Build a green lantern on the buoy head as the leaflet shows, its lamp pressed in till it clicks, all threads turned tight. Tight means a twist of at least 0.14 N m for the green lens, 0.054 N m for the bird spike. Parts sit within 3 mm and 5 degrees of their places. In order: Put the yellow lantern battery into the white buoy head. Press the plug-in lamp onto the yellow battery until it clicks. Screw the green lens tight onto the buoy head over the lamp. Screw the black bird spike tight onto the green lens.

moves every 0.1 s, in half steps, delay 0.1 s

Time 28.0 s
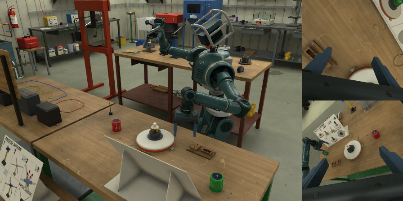C525 R494593685470555422428540556110e525623771 L538677515495599488400494495086e610649537

L561524410506466498500
L561528412506464498500
L561530412508464500500
L555530418508464500500
L548528427506464498500
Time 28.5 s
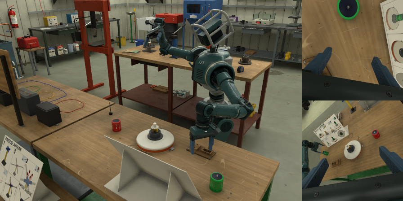C525 R494593685470554422428540556110e525623771 L553684494499600494406497466086e613652538

L538526440504470498500
L533524450504476500500
L527524456502486500500
L524526462
L516526473
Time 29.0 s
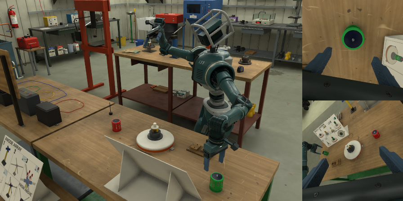C525 R494593685470555422428540556110e525623771 L565692477500600501419500442086e609646536

L509520483
L504512492
hold
hold
L500498500
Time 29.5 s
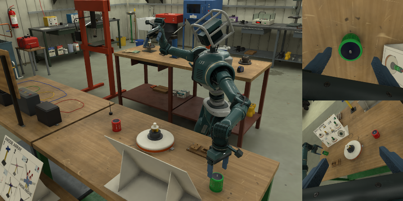C525 R494593685470555422428540556110e525623771 L568697472500600501419500441086e608644536

hold
hold
L504520504500500500492
L506538508
L504546506
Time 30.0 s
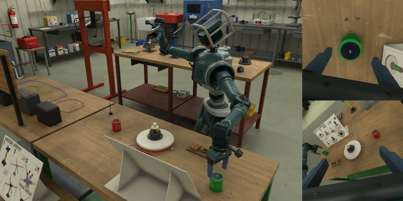C525 R494593685470555422428540556110e525623771 L568698473500600500419500441081e608645536

L500540502
L498530502
L500520500
L500510500
L500504500
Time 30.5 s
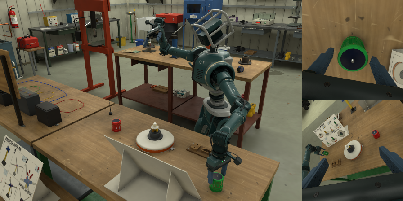C525 R494593685470555422428540556110e525623771 L569707474500600500419500441078e609649537

hold
L500500500
L500500500500500500464
hold
hold
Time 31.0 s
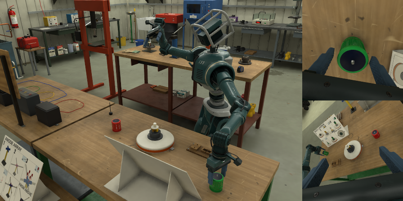C525 R494593685470555422428540556110e525623771 L569708473500600500419500441072e608649537

hold
hold
hold
L498496502
L491482513
L481464525
